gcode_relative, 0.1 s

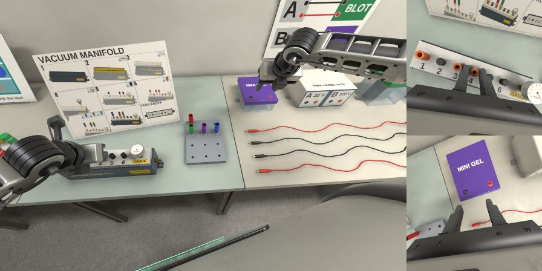R 498 -388 165, 43 -16 -89, -35 -94 0, 50. L 441 204 95, 49 -6 -87, -13 -99 0, 23. Base. Head -18 54. Camera 110 -23 538, 56 -18 -81, -31 -95 0

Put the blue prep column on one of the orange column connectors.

T2 G91 G1 X0.2 Y0.0 Z7.1 A0.0 B0.0 C0.0 S29.8
